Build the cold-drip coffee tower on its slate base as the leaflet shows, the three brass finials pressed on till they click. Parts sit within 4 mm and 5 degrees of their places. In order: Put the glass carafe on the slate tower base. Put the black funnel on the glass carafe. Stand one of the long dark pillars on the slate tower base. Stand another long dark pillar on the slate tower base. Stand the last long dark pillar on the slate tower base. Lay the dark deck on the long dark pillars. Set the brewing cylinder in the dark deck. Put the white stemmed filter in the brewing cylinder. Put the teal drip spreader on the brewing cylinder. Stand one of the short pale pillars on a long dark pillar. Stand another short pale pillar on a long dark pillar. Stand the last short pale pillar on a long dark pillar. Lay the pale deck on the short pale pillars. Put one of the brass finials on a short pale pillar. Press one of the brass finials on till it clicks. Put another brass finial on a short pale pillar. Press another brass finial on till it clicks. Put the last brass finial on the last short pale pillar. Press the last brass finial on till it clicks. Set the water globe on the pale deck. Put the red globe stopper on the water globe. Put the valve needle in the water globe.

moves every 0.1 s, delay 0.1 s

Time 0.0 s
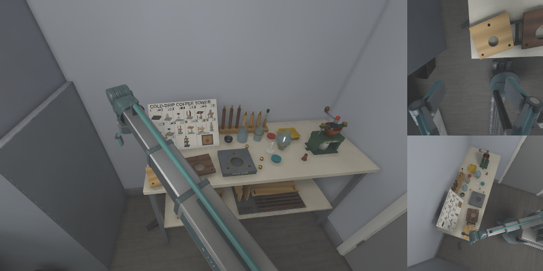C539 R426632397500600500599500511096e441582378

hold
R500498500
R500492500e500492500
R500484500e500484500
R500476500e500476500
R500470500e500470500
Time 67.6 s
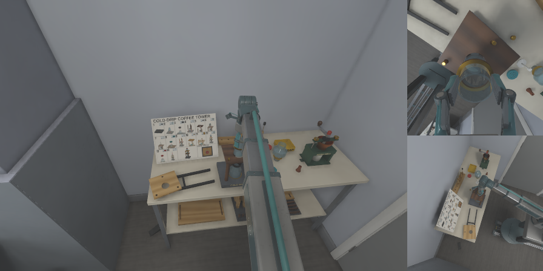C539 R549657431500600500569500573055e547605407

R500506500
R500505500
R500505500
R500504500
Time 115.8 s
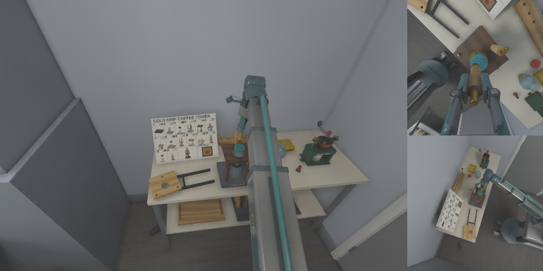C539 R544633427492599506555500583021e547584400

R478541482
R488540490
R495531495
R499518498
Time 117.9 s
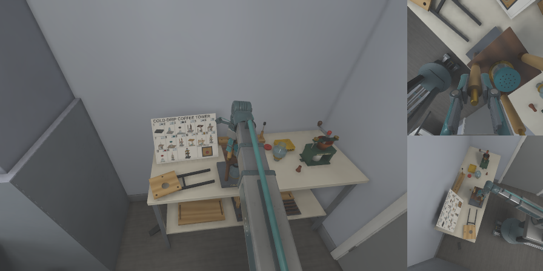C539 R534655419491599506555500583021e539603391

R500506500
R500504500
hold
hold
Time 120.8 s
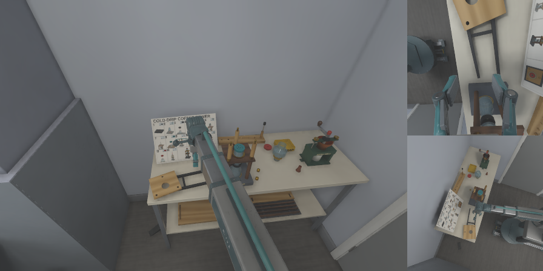C539 R487676415497600500488500599059e497621391

R454544485500490500500
R455544483500490500500
R455545482500490499500
R456545482501490499500
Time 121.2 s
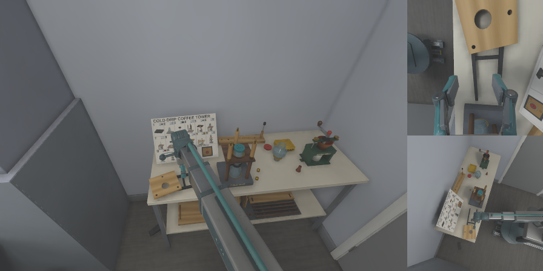C539 R470692410498600499475500597059e482634388

R457544482501490499500
R460541483500491500500
R468536487500492500500
R480529492500494500500
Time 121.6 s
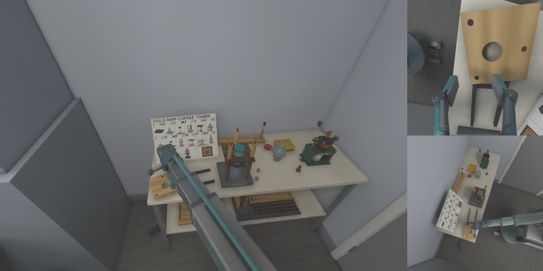C539 R457706404500600500464500593059e468648382

R490519495
hold
hold
R500500500
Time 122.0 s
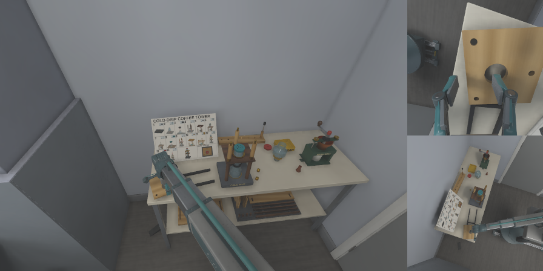C539 R450716401500600500458500591059e463655380

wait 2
R500504501
R499510501
R499514501
R499514501
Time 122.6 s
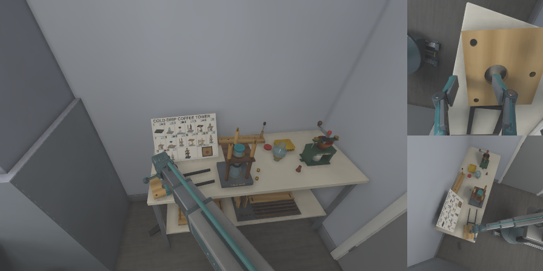C539 R449718401500600500458500591059e463656381

R500510500
R500506500
R500502500
R500500500500500500469
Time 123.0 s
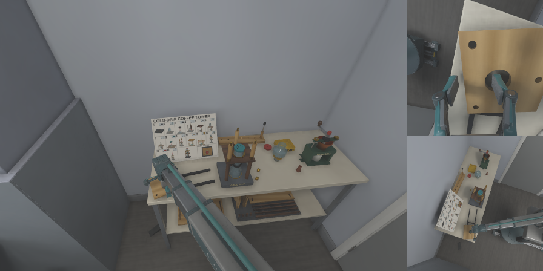C539 R449722401500600500458500591059e463659381

hold
hold
hold
hold
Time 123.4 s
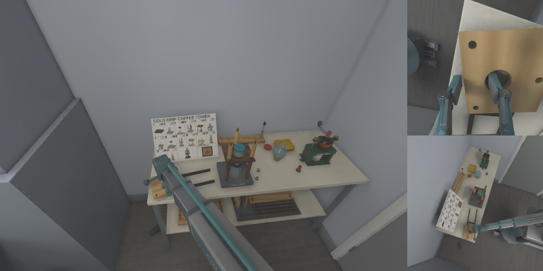C539 R449722401500600500458500591041e463659381

hold
hold
R500493500
R500482500
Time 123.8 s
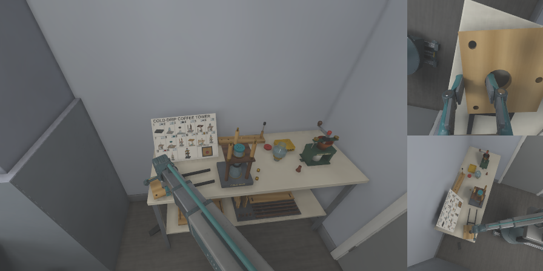C539 R449722401500600500458500591037e463659381

R503465501501501500500
R506450502501502500500
R512441503
R519438505500503500500
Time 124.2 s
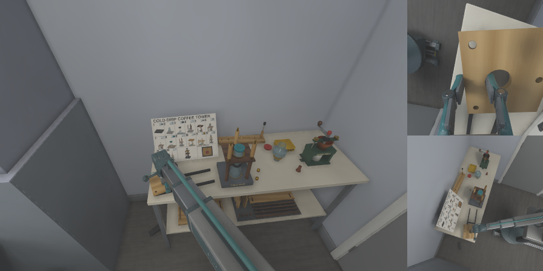C539 R450711402500600500459500591037e464650381

R526440507
R533442508500503500500
R538446510500503500500
R543450511
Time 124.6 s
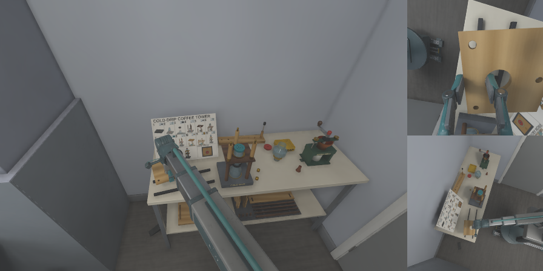C539 R458689404500600500462500593037e471632382

R546453512500503500500
R547454512
R548454512500503499500
R548454512
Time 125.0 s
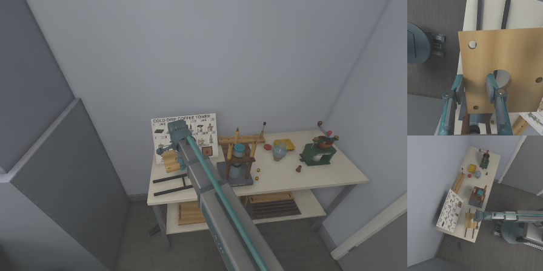C539 R474672408499600500465500594037e485617385

R548454512500503499500
R547454512500503500500
R547454512500503500500
R547454512
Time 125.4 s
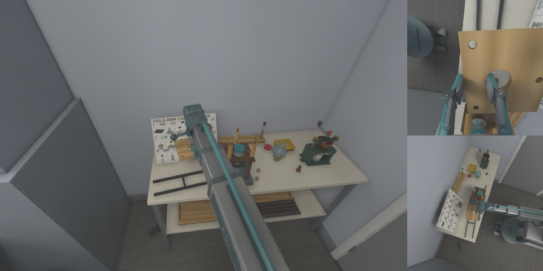C539 R490657412500600500468500595037e499603389

R549456512500502500500
R551459512500503500500
R556467512500504499500
R560477511500505499500
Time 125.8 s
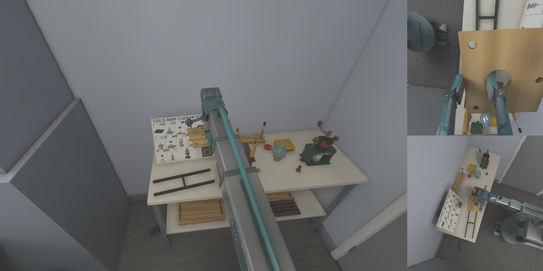C539 R509639417499600500471500596037e514589393

R564490509500507499500
R565500507501508500500
R562507505501508500500
R557510504500508500500
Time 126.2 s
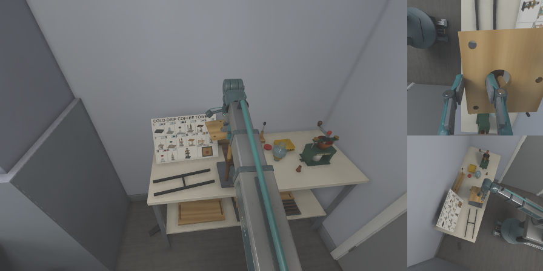C539 R532634420500600500479500598037e533584397

R543512503500507499500
R528514502500505499500
R513512501
hold
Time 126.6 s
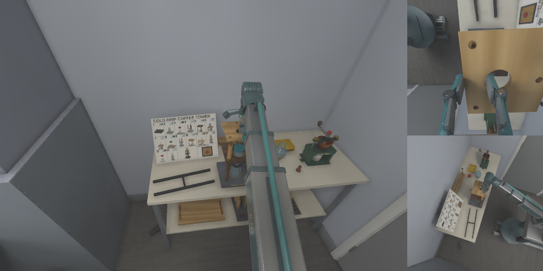C539 R548638421500600500487500599037e547588398

hold
hold
hold
R500501500501501500500
R500504500
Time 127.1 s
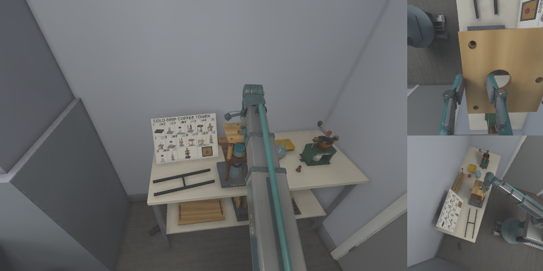C539 R550640421500600500488500599037e548590398

R500506499500501501500
R500506500
R500506500
R500506500
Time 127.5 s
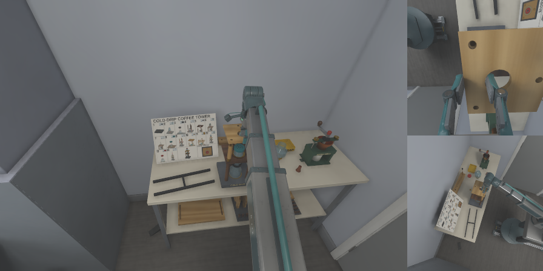C539 R550642421499600500489500599037e548591397

R500506500
R500506500
R500506500
R500507500
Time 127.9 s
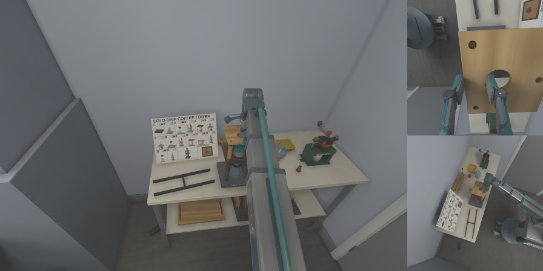C539 R550644421499600500489500599037e548593397

R500506500
R500506500
R500506500
R500506500
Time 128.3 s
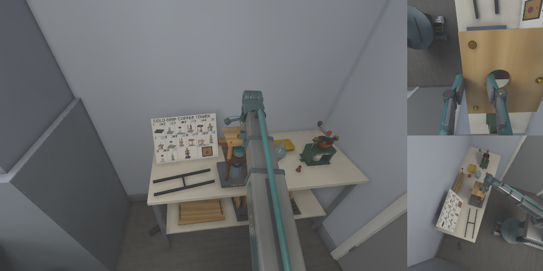C539 R550647421499600500489500599037e548595397

R500505500
hold
hold
hold
